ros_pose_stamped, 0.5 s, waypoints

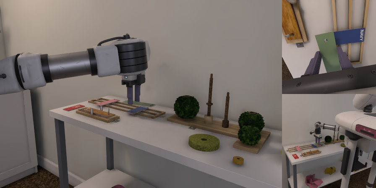R 808 -7 850, -1 0 -100, 100 9 -1, 41. Base. Camera 46 -623 1105, 78 59 -23, 61 -80 0
pose: {position: {x: 0.8080, y: -0.0067, z: 0.8495}, orientation: {x: -0.676, y: -0.737, z: 0.006, w: 0.003}}
gripper: {position: 0.0409}
base: {forward: 0.0000, left: 0.0000, turn_left: 0.000}

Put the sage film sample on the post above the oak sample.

pose: {position: {x: 0.7772, y: 0.0292, z: 0.8499}, orientation: {x: -0.959, y: -0.284, z: 0.008, w: 0.002}}
gripper: {position: 0.0309}
base: {forward: -0.0001, left: 0.0001, turn_left: 0.000}
